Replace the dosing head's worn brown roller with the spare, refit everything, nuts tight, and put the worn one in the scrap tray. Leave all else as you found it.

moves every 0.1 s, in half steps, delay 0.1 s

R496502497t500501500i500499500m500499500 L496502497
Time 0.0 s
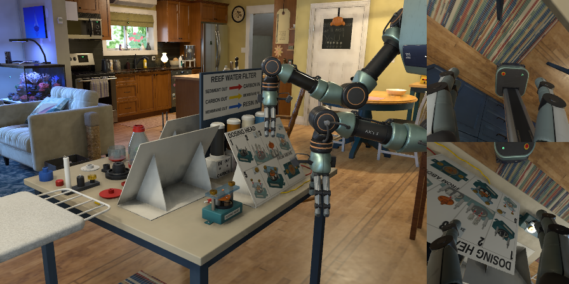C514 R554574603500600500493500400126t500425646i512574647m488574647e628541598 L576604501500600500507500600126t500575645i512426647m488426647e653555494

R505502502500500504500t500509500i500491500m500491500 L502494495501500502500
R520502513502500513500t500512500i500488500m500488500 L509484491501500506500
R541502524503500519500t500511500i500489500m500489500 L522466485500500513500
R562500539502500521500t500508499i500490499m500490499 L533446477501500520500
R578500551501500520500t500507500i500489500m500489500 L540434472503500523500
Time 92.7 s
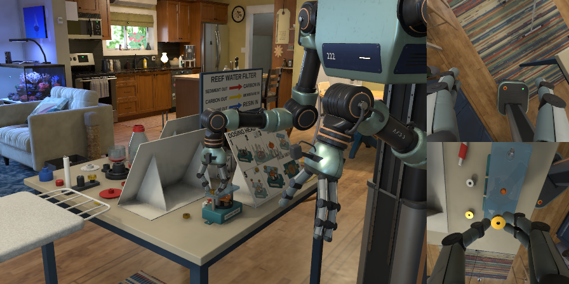C514 R502614549500600500585500448022t500479645i512517646m488517647e575555576 L545577421467594490469500595126t500575645i512426647m488426647e631555451

R497504499500612500500t500499500i500504500
R498504501499614498500i500503500m500503500
R498504501499610498500m500503500
R496504502502612499500i500502500
R496504502500614500500
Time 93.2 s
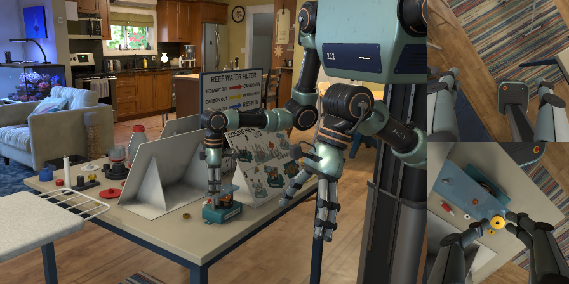C514 R502613549500600500496500400028t500477645i512521646m488522647e575555576 L545577421467594490469500595126t500575645i512426647m488426647e631555451

R496504502500610500500
R498504501499610498500
R498504501500614500500
R497504504500612500500
R496504502500612500500
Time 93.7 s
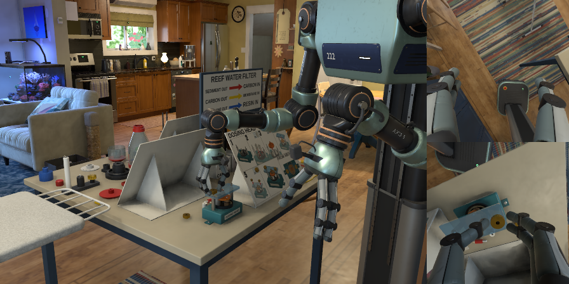C514 R502614549500600500411500455029t500477645i512522646m488522647e575555576 L545577421467594490469500595126t500575645i512426647m488426647e631555451

R496504502500610500500
R498504501500614500500
R498504501499614498500
R498504501499612498500
R496504502500612500500
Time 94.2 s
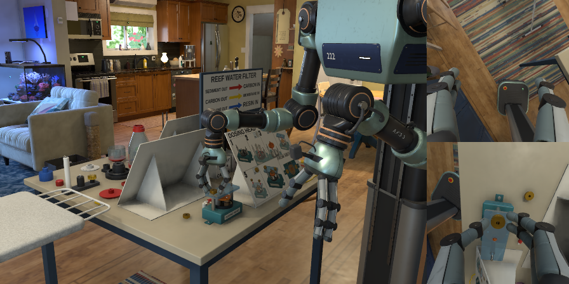C514 R502613549500600500424501564029t500477645i512523646m488522647e575555576 L545577421467594490469500595126t500575645i512426647m488426647e631555451

R496504502500610500500
R496504502500612500500
R496504502500614500500
R498504501500614500500
R498504501500610500500
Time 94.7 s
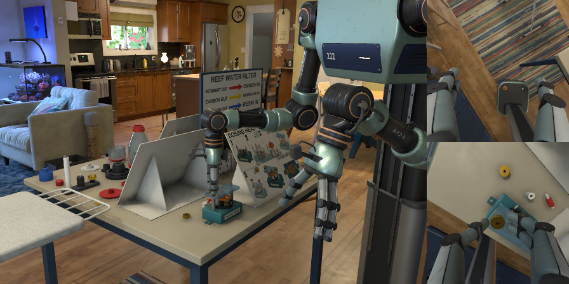C514 R502614549500600500508500600029t500477645i512523646m488522647e575555576 L545577421467594490469500595126t500575645i512426647m488426647e631555451

R496504502499574498500
hold
R496504502500504500500
hold
Rt500502500i500498500m500497500
Rt500505500i500496500m500495500
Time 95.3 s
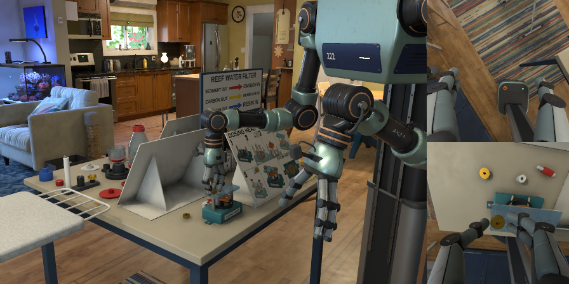C514 R502614549500600499549501587029t500477645i512522646m488522647e575555576 L545577421467594490469500595126t500575645i512426647m488426647e631555451

Ri500496500m500495500
Rt500505500i500496500m500494500
Rt500499500i500496500m500494500
Ri500496500m500494500
Ri500496501m500499500
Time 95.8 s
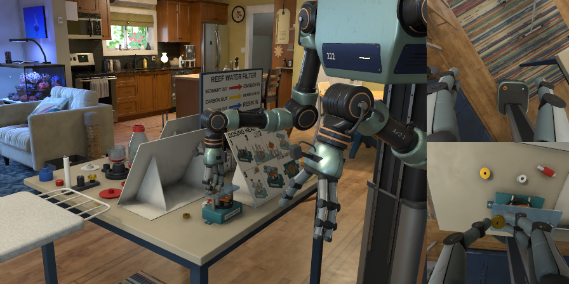C514 R502613549500600499549501587020t500480646i512517646m488516647e575555576 L545577421467594490469500595126t500575645i512426647m488426647e631555451

Ri500496500
Ri500495500
Rt500502499i500498499m500497499
Rt500507498i500495498m500493498
Rt500510497i500493497m500491497
R497504499500498500500t500511497i500492497m500490497
R497504499500462500500
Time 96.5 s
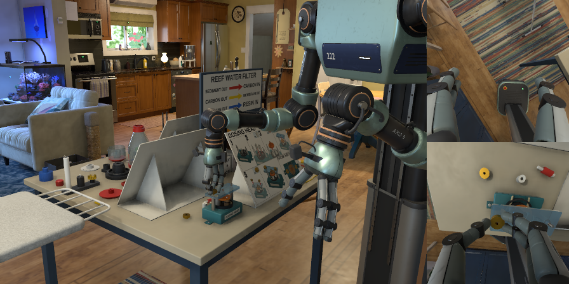C514 R502614549500600499549500587017t500480645i512514647m488514647e575555576 L545577421467594490469500595126t500575645i512426647m488426647e631555451

R497504499500416500500
R498504501500394500500m500491496
R498504501500388500500t500509496i500492497
R498504501500384500500t500511495i500490496m500489495
R498504501500386500500t500513495i500489496m500488496
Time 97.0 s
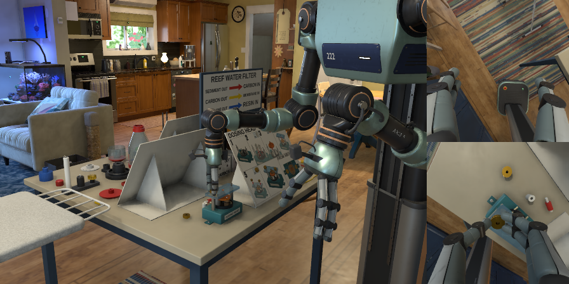C514 R502614549500600500479500598016t500481645i512513646m488513647e575555576 L545577421467594490469500595126t500575645i512426647m488426647e631555451

R498504501500388500500m500488495
R498504501500386500500
R498504501500388500500t500513495
R496502502499388498500
R496502502499386498500
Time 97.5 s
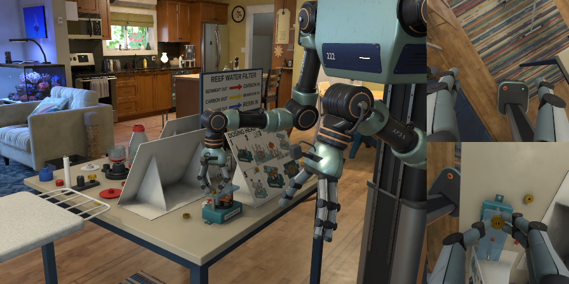C514 R502614549500600500404500529015t500481645i512513646m488513647e575555576 L545577421467594490469500595126t500575645i512426647m488426647e631555451

R496504502500388500500
R497504504500386500500
R497502504500386500500
R497502504500388500500
R496504502500388500500
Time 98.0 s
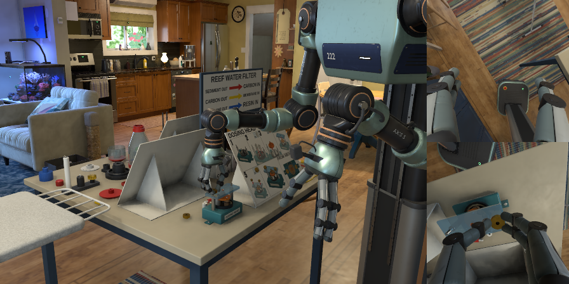C514 R502613549500600500429500430015t500481645i512513646m488513646e575555576 L545577421467594490469500595126t500575645i512426647m488426647e631555451

R496504502500386500500
R496502502500388500500
R496502502500386500500
R496504502500386500500
R496504502500386500500
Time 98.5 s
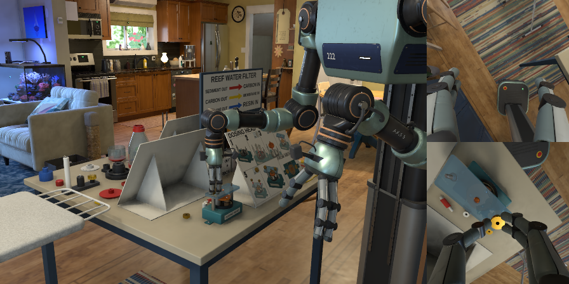C514 R502613549500600500537500407015t500481645i512513646m488513646e575555576 L545577421467594490469500595126t500575645i512426647m488426647e631555451

R496502502500386500500
R496502502498386501500
R496504502498386501500
R496502500500388500500
R496502500500416500500
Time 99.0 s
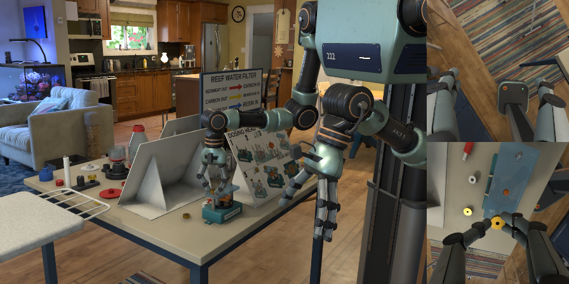C514 R502613549500600499597500477015t500481645i512513646m488513646e575555576 L545577421467594490469500595126t500575645i512426647m488426647e631555451

R496504500500460500500
hold
hold
R496502500500504500500t500509497i500493497m500492497
R496502500500516500500t500503499i500498499m500497499
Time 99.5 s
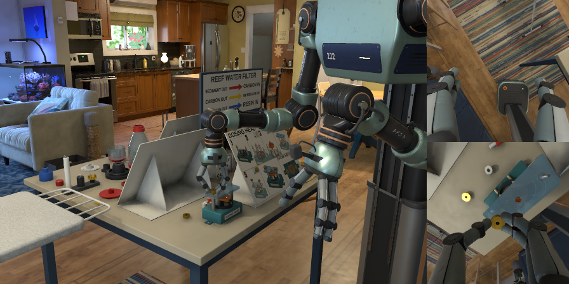C514 R502613549500600500599500515015t500481645i512513646m488513646e575555576 L545577421467594490469500595126t500575645i512426647m488426647e631555451

R496504500500552500500t500499500i500501500m500501500
R496504500500592500500t500498500i500502500m500502500
R496504502500610500500t500496500i500503500m500503500
R498504501500614500500t500495500i500505500m500504500
R498504501499610498500t500497500i500508499m500507499
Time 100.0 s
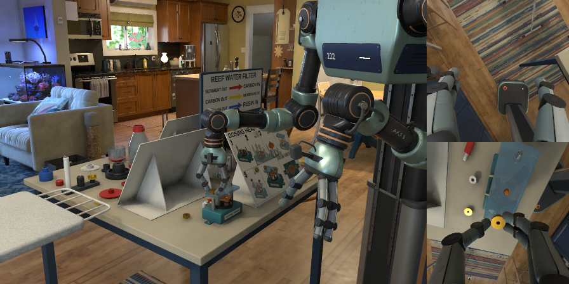C514 R502613549500600500590500457021t500479645i512516647m488517647e575555576 L545577421467594490469500595126t500575645i512426647m488426647e631555451

R498504501499610498500t500500501i500507500m500505500
R496504502500614500500t500501500i500504500m500503500
R496506502500610500500i500501500
R498506501500612500500
R498504501499612498500
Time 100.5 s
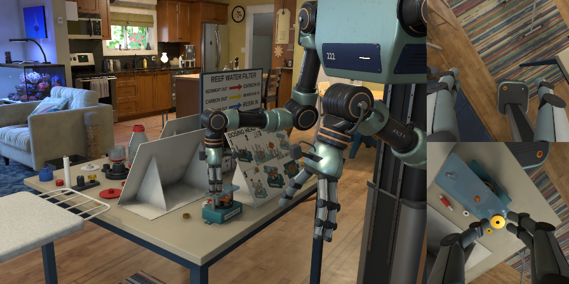C514 R502613549500600500507500400029t500477645i512523646m488522647e575555576 L545577421467594490469500595126t500575645i512426647m488426647e631555451

R498504501499612498500
R496504502500614500500
R496504502500614500500
R496504502500612500500
R496504502500610500500
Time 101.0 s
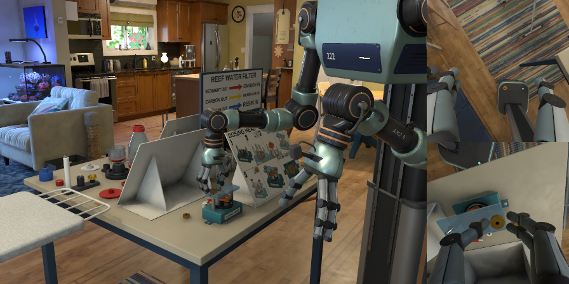C514 R502613549500600500416500446029t500477645i512523646m488522647e575555576 L545577421467594490469500595126t500575645i512426647m488426647e631555451

R498504501500612500500
R498504501499612498500
R498504501499612498500
R496504502500612500500
R496504502500610500500
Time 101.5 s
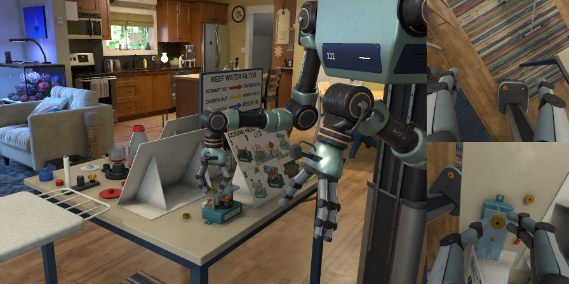C514 R502613549500600500412500547029t500477645i512523646m488522647e575555576 L545577421467594490469500595126t500575645i512426647m488426647e631555451

R496504502500612500500
R496504502500614500500
R498504501500612500500
R498504501500610500500
R496506502500608500500
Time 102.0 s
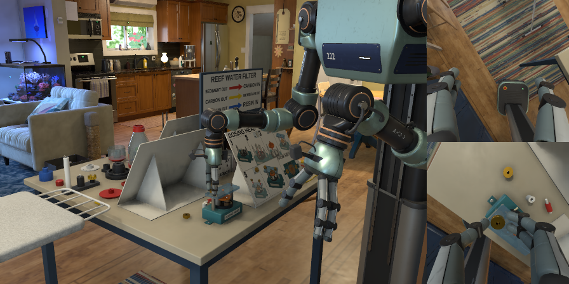C514 R502613549500600500508500600029t500477645i512523646m488522647e575555576 L545577421467594490469500595126t500575645i512426647m488426647e631555451

R496506502499576498500
R496504502499530498500
hold
hold
Rt500504500i500496500m500495500
R498504501
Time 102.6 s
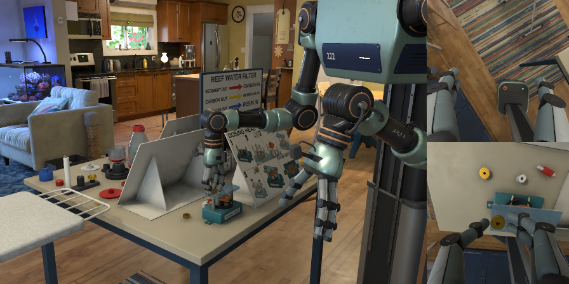C514 R502614549500600500550500587029t500477645i512523646m488522647e575555576 L545577421467594490469500595126t500575645i512426647m488426647e631555451

Rm500495500
Rt500499500i500496500m500495500
Ri500496500m500495500
Ri500496500m500494500
Ri500496500m500500499
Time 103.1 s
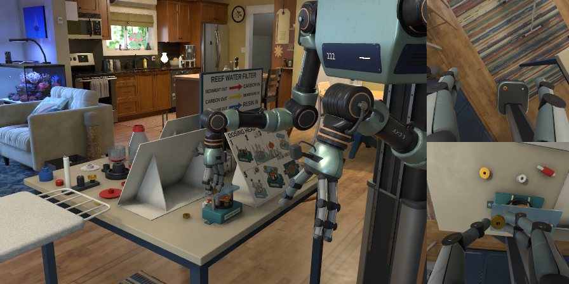C514 R502614549500600500549500587021t500478645i512517646m488516647e575555576 L545577421467594490469500595126t500575645i512426647m488426647e631555451

Ri500496500
Ri500496500m500501499
Rt500502500i500499500m500497500
Rt500507498i500496498m500493498
hold
R496504500500482500500t500507498i500494498m500493498
R496504500500440500500t500508497i500493497m500493497
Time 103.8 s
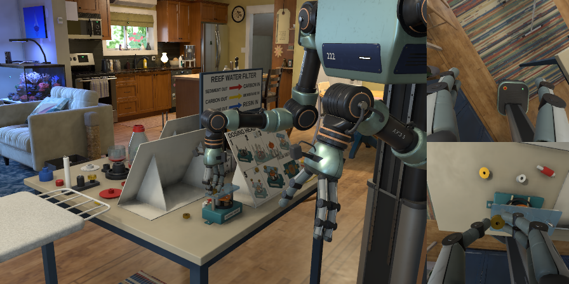C514 R502614549500600500548500588017t500480645i512514646m488514646e575555576 L545577421467594490469500595126t500575645i512426647m488426647e631555451

R496502502500404500500t500509497m500492497
R496502502500390500500t500508497
R496502500500388500500t500509497i500492497m500491497
R496502500500388500500t500511496i500491497m500490497
R498502501500386500500t500513495i500490496m500489496
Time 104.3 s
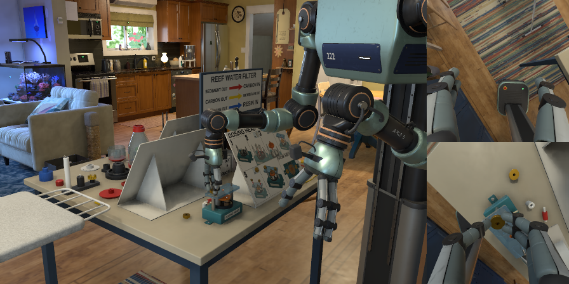C514 R502614549500600500459500591016t500480645i512513646m488513646e575555575 L545577421467594490469500595126t500575645i512426647m488426647e631555451

R498502501500386500500
R497504499499388498500i500489496m500489496
R497502499499386498500t500512496i500491497m500490497
R498502501499386498500t500513495i500489496m500489496
R498504501500384500500
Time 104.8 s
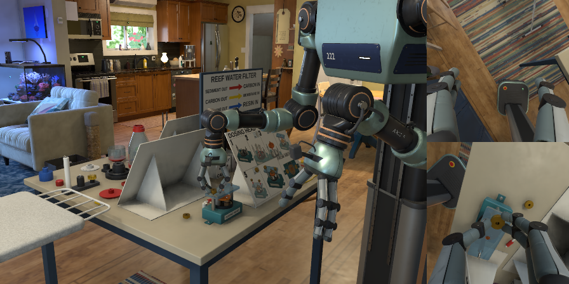C514 R502614549500600500400500508016t500481645i512513646m488513647e575555575 L545577421467594490469500595126t500575645i512426647m488426647e631555451

R498504501500386500500
R498502501499388498500
R498502501499388498500
R498504501500388500500
R498502501500386500500
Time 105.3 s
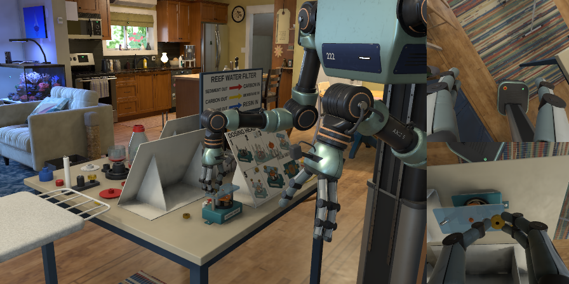C514 R502614549500600500445500416015t500481645i512513646m488513646e575555575 L545577421467594490469500595126t500575645i512426647m488426647e631555451

R498502501500386500500
R496504502499386498500
R497502504500388500500
R497502504500388500500
R496502502500386500500
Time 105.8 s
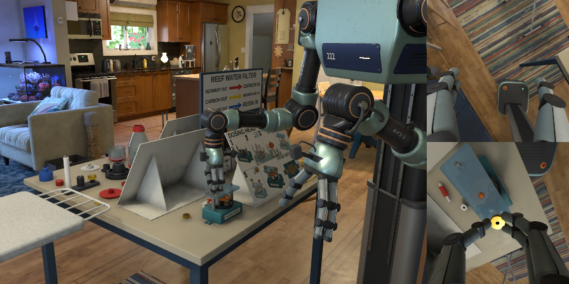C514 R502613549500600500546500411015t500481645i512513646m488513646e575555576 L545577421467594490469500595126t500575645i512426647m488426647e631555451

R496502502500386500500
R496500502500386500500
R496498502500386500500
R496498502500398500500
R496500502500436500500
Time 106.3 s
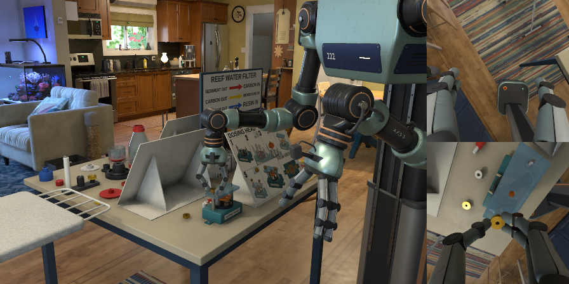C514 R502613549500600500600500506015t500481645i512513646m488513646e575555576 L545577421467594490469500595126t500575645i512426647m488426647e631555451

hold
Rt500511496i500492497m500490496
Rt500509497i500493498m500492497
hold
R496494502
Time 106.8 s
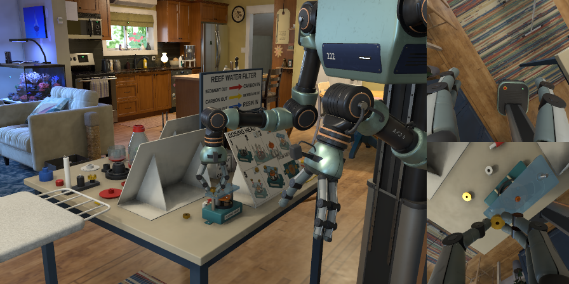C514 R502612549500600500599500515016t500481645i512513646m488513646e575555576 L545577421467594490469500595126t500575645i512426647m488426647e631555451

R493488499t500509497
R478488491500504500500
R457498481500508500500
R434524470500510500500
R417550463500512500500
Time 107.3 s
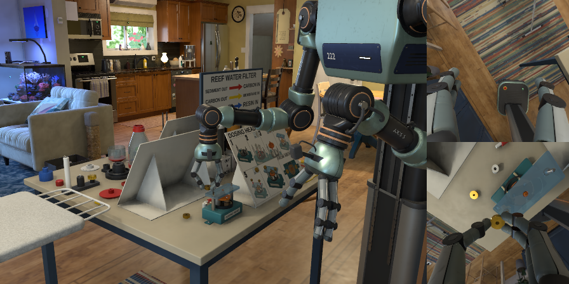C514 R494611545500600500599500510016t500480645i512513647m488513646e567555570 L545577421467594490469500595126t500575645i512426647m488426647e631555451

R412566461500514500500m500491496
R417574463500516500500t500511496i500492497m500490496
R432574471501514502500t500513495i500490496m500489495
R446570477501512502500t500514495
R464562486499510503500
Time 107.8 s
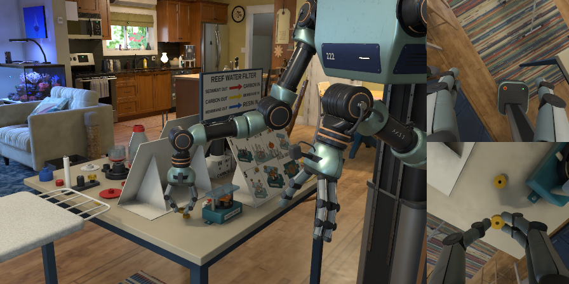C514 R475628536501600500600499498015t500481645i512513646m488512646e549551558 L545577421467594490469500595126t500575645i512426647m488426647e631555451

R478552491499508503500
R489540496
R493528499
R496520502500500500500t500511496i500492497m500491496
R496514502t500509497i500494498m500492497
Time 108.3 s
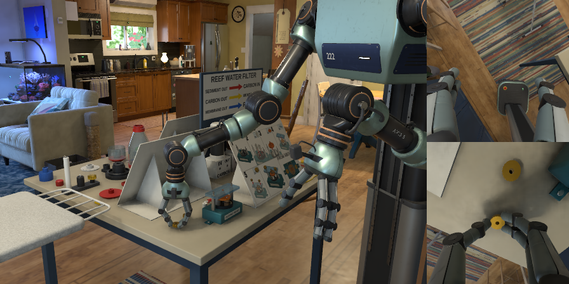C514 R472638535500600500600500493015t500481645i512513646m488512646e539546552 L545577421467594490469500595126t500575645i512426647m488426647e631555451

hold
hold
Rt500509497m500493497
Rt500504499i500497499m500496499
R494504501t500499500i500501500m500501500
Rt500498500i500502500m500501500
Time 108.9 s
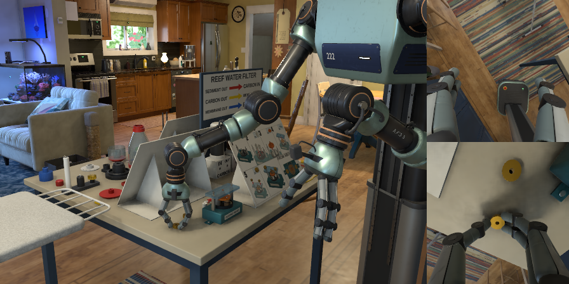C514 R472639535500600500600500493017t500480645i512514647m488513646e539546552 L545577421467594490469500595126t500575645i512426647m488426647e631555451

R496502500t500498500i500503500m500503500
R496496502t500497500i500504500m500504500
R496486502t500492500i500512500m500512500
R499468503499510498500t500484500i500519500m500519500
R505450506499520498500t500479500i500523500m500523500
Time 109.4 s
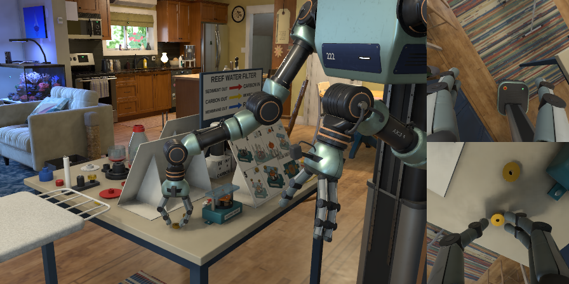C514 R472634535500600500600500490037t500471646i512525647m488524647e542547554 L545577421467594490469500595126t500575645i512426647m488426647e631555451

R521436516500530500500t500486500m500518500
R539428525500538500500t500493500
R557432539499544498500
R572440551499548498500
R581456556499546498500
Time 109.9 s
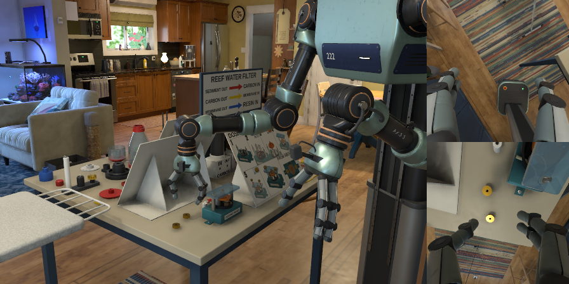C514 R485614543499600500589501455068t500457646i512541647m488542647e559554566 L545577421467594490469500595126t500575645i512426647m488426647e631555451

R584470557499542498500
R578482553501528497500
R570490548
R557500539
R545508532
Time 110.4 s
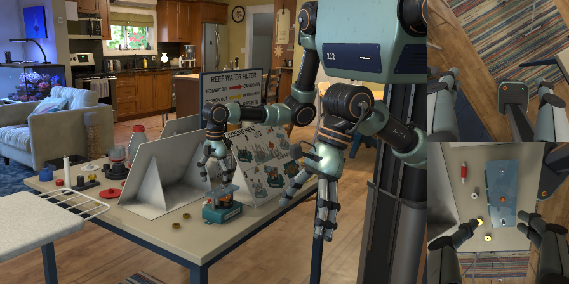C514 R506608556499600500578501438068t500457646i512542647m488542647e578552586 L545577421467594490469500595126t500575645i512426647m488426647e631555451

R526514521
R511518513
R503518505
R499514503
hold
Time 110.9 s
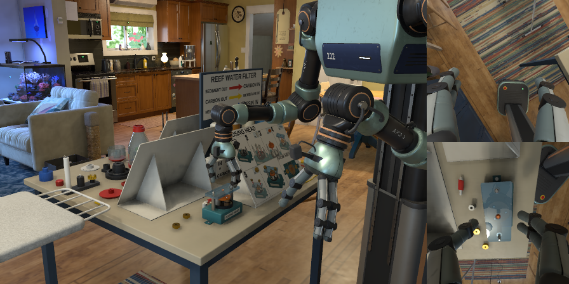C514 R510611559500600500578500438068t500457646i512542647m488542647e581550590 L545577421467594490469500595126t500575645i512426647m488426647e631555451

hold
R498504501
hold
R496506502
R497512499
R497522499
R498528501
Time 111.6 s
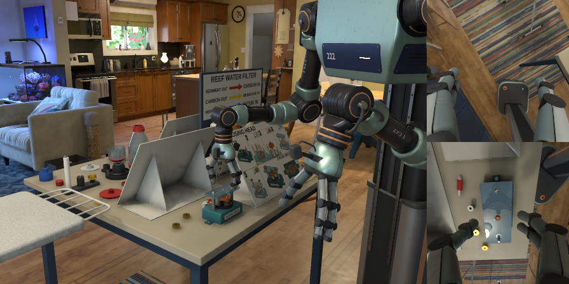C514 R510613559500600500578500438068t500457646i512542647m488542647e581551590 L545577421467594490469500595126t500575645i512426647m488426647e631555451

R498528501
R498524501
R496518502
hold
hold
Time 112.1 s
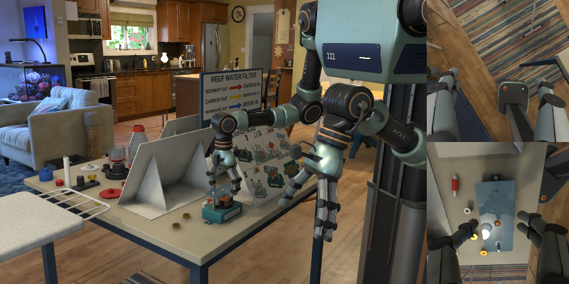C514 R510618559500600500578500438068t500457646i512542647m488542647e582552587 L545577421467594490469500595126t500575645i512426647m488426647e631555451

hold
Rt500505500i500495500m500495500
hold
Rt500505500i500495500m500495500
Rt500505500i500495500m500495500
Rt500505500i500495500m500495500
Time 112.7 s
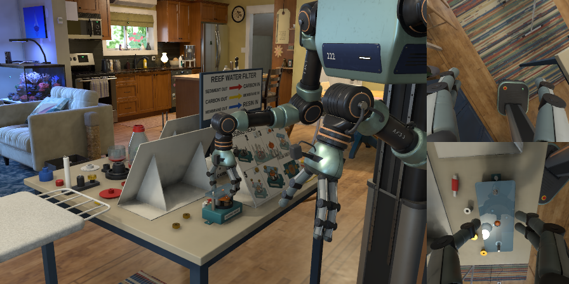C514 R510618559500600500578500438059t500462646i512537647m488537647e582552587 L545577421467594490469500595126t500575645i512426647m488426647e631555451

Rt500505500i500495500m500495500
Rt500500499i500499500m500495500
Rt500505499i500497499m500497499
Rt500510498i500493499m500494499
Rt500516497i500490498m500491498
R496500502
R498492501i500489498m500489498
R498484501
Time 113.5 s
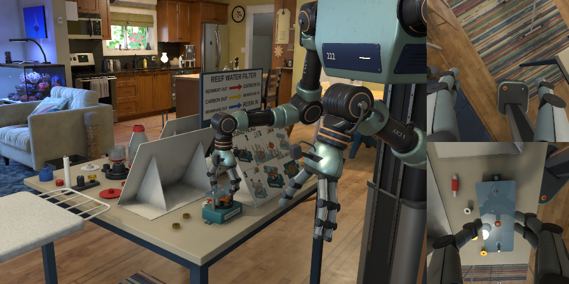C514 R510618559500600500578500438051t500466645i512534647m488534647e582552587 L545577421467594490469500595126t500575645i512426647m488426647e631555451

R498478501
R487472497
R471474492500494500500
R448480481500488500500
R422492469499484498500
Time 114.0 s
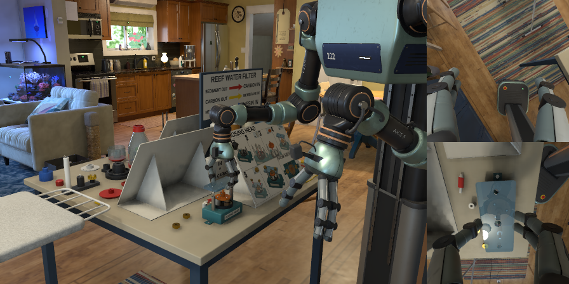C514 R507610557500600500580501440051t500466645i512534647m488534647e577552586 L545577421467594490469500595126t500575645i512426647m488426647e631555451

R405508462499482498500
R400526460500482500500
R405544462500480500500
R423564471501480502500
R443576479501482502500
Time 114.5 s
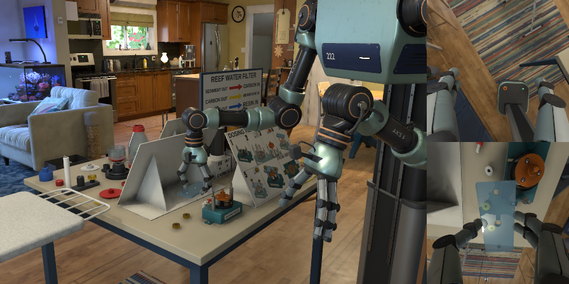C514 R484614548501600500588499453051t500466645i512534647m488534646e558553570 L545577421467594490469500595126t500575645i512426647m488426647e631555451

R462578485499484503500
R479570493499488503500
R488560499501490502500
R494544501500492500500
R496532500
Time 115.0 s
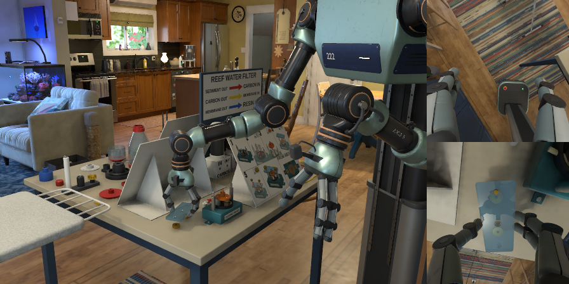C514 R475633544500600500594500467051t500466645i512534647m488534646e546550561 L545577421467594490469500595126t500575645i512426647m488426647e631555451

R496524500
R498518501
R496512502
hold
hold
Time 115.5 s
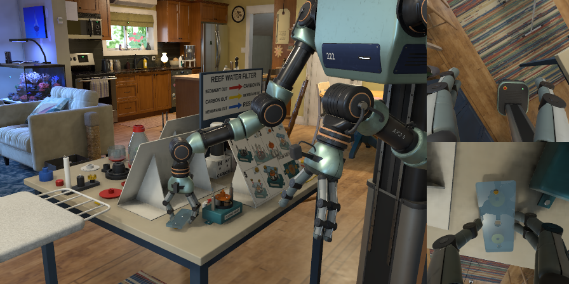C514 R475637544500600500595500468051t500466645i512534647m488534646e545549560 L545577421467594490469500595126t500575645i512426647m488426647e631555451

Rt500511498i500491499m500491499
R496504500t500504500i500497500m500497500
Rt500499500i500501500m500501500
R496502500t500498500i500502500m500502500
R496492502t500497500i500503500m500503500
R498480501t500496500i500504500m500504500
R498472501t500495500i500505500m500505500
R496472502500500500500
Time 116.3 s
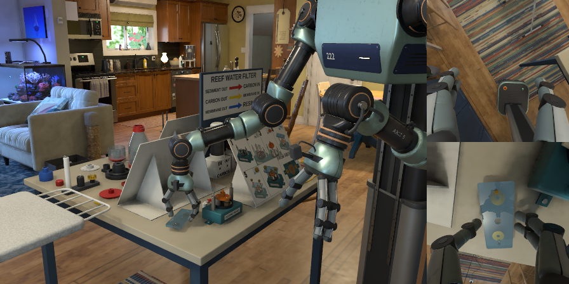C514 R475634544500600500595500468058t500462646i512537647m488537647e546550561 L545577421467594490469500595126t500575645i512426647m488426647e631555451

R496482502
hold
hold
hold
hold
hold
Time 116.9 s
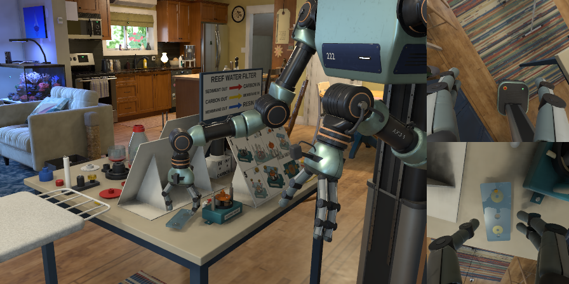C514 R475629544500600500595500467065t500458646i512541647m488541647e548550562 L545577421467594490469500595126t500575645i512426647m488426647e631555451

R498488501500504500500t500508500i500492500m500492500
R502468504500508500500t500512500i500488500m500488500
R517446512500512500500t500512500i500488500m500488500
R537430520500518500500t500512500i500488500m500488500
R565432533499522498500t500512500i500488500m500488500
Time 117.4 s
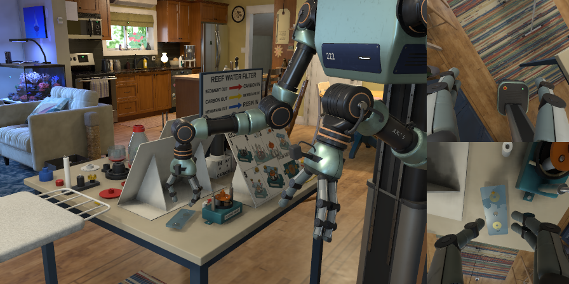C514 R478619546499600500592501461043t500470646i512530647m488530647e552552565 L545577421467594490469500595126t500575645i512426647m488426647e631555451

R586446542499522498500t500504499i500497499m500497499
R594468545499522498500t500503500i500497500m500497500
R591488544499522498500t500503499i500498499m500498499
R576504536499518498500t500508498i500493499m500493499
R559514529501514497500t500501500i500499500m500499500
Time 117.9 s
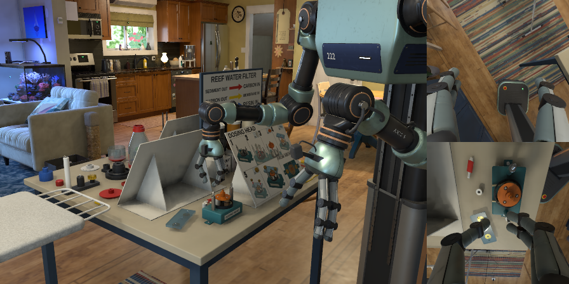C514 R504609557499600500581501442024t500480645i512521646m488521646e576552587 L545577421467594490469500595126t500575645i512426647m488426647e631555451

R537522520501510497500t500504499i500497499m500497499
R516522510t500498501i500501501m500501501
R505520506499502498500t500503499i500497499m500497499
R499516503t500507498i500494499m500494499
R498510501t500498501i500500501m500500501
